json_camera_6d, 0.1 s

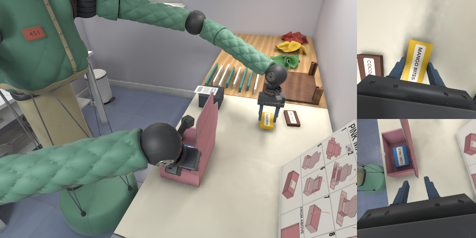R 24 126 650, 29 36 89, 93 13 -36, 40. L 413 -2 1066, 0 89 46, -95 -15 28, 54. Base. Camera 699, -6 -79 -61
{"right": {"position": [0.024, 0.126, 0.650], "rotation": [0.239, -0.925, 0.297, 0.926, 0.125, -0.357], "gripper": 0.040}, "left": {"position": [0.413, -0.002, 1.066], "rotation": [-0.319, 0.441, -0.839, -0.948, -0.147, 0.284], "gripper": 0.054}, "base": [0.000, 0.000, 0.000]}

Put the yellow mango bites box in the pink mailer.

{"right": {"position": [0.024, 0.126, 0.650], "rotation": [0.239, -0.925, 0.297, 0.926, 0.125, -0.357], "gripper": 0.040}, "left": {"position": [0.412, -0.025, 1.048], "rotation": [-0.319, 0.441, -0.839, -0.948, -0.147, 0.283], "gripper": 0.051}, "base": [0.000, 0.000, 0.000]}
